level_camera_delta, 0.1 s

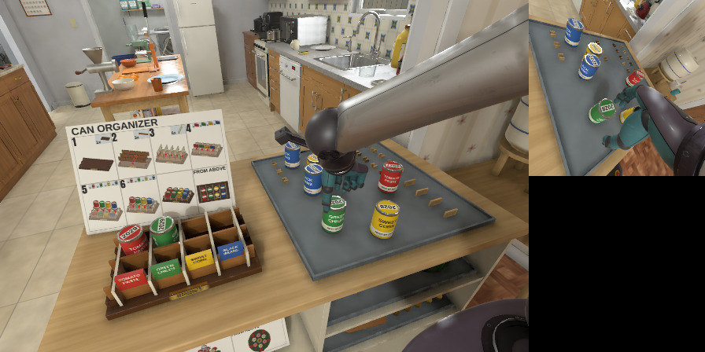R 142 385 466, -1 100 0, 57 1 82, 69, tips 15 5 124, 24 89 126, 6 89 125, -10 40 66, -22 39 59. Base. Camera 528, -3 57 82, 100 5 0

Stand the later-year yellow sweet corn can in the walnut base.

R580500505501524499501t500500500i500500500m500500500r500500500l500500500 B500500500
